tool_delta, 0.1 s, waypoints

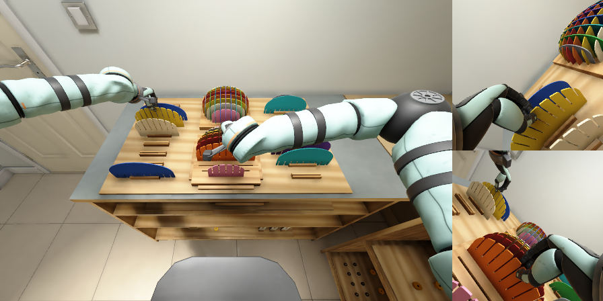R 1 389 343, -5 98 20, -15 -21 97, 10, tips 12 27 104, 18 50 105, 3 50 106. L -281 402 532, 0 99 12, 0 12 -99, 0, tips 14 -36 102, 18 -45 102, 5 -45 101. Base. Head 0 45. Camera 1371, 0 78 62, 100 0 0

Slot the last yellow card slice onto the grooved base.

R488513458500499500499t500501500i500500500m500500500 L500494448500500500500t502486493i500507496m500507496 B500500500 E496496
